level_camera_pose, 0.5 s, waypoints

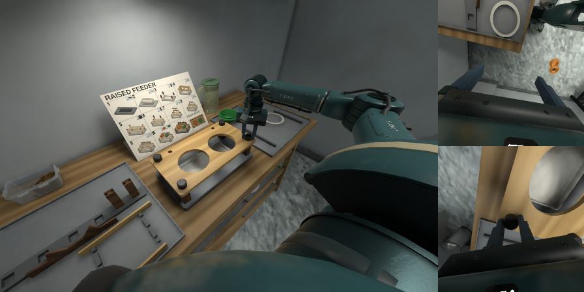R 121 412 520, 0 100 0, -97 0 24, 29. L -462 258 -137, 0 100 1, 69 1 -72, 110. Base. Head -34 42. Camera 536, 0 67 74, 100 0 0
R530603380500600500403500524029 L385564216500600501569501428110 B500500500 E500500

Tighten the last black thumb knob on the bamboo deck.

R530603380500600500478500597000
